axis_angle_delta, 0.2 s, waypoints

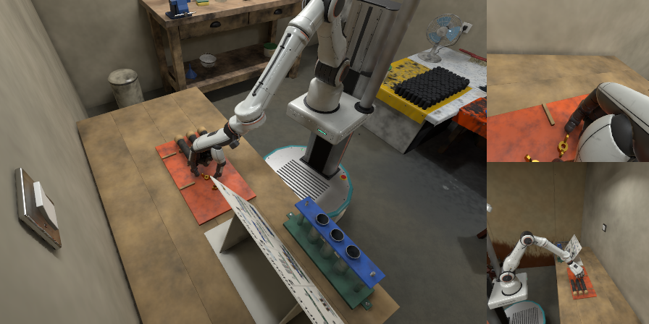R 732 -22 32, 22 14 -97, 53 -85 0, 30, tips 21 31 176, 22 103 178, 9 62 105, -14 57 94, -30 56 85. Base. Camera 1067 513 782, -47 -48 -74, -74 68 3

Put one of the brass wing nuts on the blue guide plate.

position: 0.0 0.0 -0.1; rotation: -0.70 -0.72 0.06 0.1; thumb: 0.0 0.1 0.0; index: 0.0 0.0 0.0; middle: 0.0 0.0 0.0; little: 0.0 0.0 0.0
base: 0.0 0.0 0.0
